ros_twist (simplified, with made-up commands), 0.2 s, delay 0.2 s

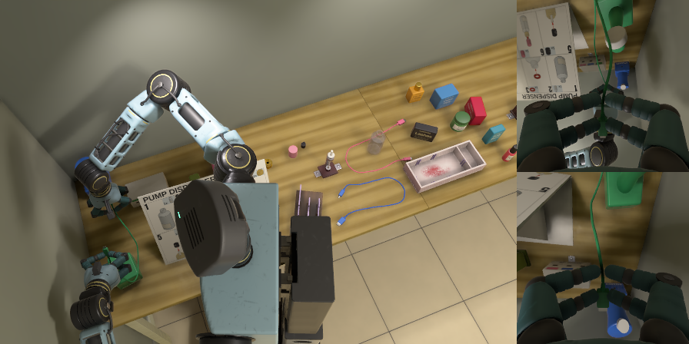R 475 -258 190, 6 0 -100, 89 44 5, 4, tips 19 -10 109, 19 10 109, -19 13 110, -19 -13 110. L 424 -74 281, 14 -77 -62, 98 18 0, 3, tips 19 10 109, 19 -10 109, -19 -11 109, -19 11 109. Base. Camera -25 280 1472, 4 -46 -89, -100 -2 -3

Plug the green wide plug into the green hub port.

right_twist: {linear: {x: 0.004, y: -0.012, z: -0.030}, angular: {x: 0.05, y: 0.03, z: -0.07}}
right_gripper: {position: 0.004}
right_thumb: {thumb_x: 0.000, thumb_y: 0.000, thumb_z: 0.000}
right_index: {index_x: 0.000, index_y: 0.000, index_z: 0.000}
right_middle: {middle_x: 0.000, middle_y: 0.000, middle_z: 0.000}
right_ring: {ring_x: 0.000, ring_y: 0.000, ring_z: 0.000}
left_twist: {linear: {x: 0.000, y: 0.000, z: 0.000}, angular: {x: 0.00, y: 0.00, z: 0.00}}
left_gripper: {position: 0.003}
left_thumb: {thumb_x: 0.000, thumb_y: 0.000, thumb_z: 0.000}
left_index: {index_x: 0.000, index_y: 0.000, index_z: 0.000}
left_middle: {middle_x: 0.000, middle_y: 0.000, middle_z: 0.000}
left_ring: {ring_x: 0.000, ring_y: 0.000, ring_z: 0.000}
cmd_vel: {linear: {x: 0.000, y: 0.000}, angular: {z: 0.00}}
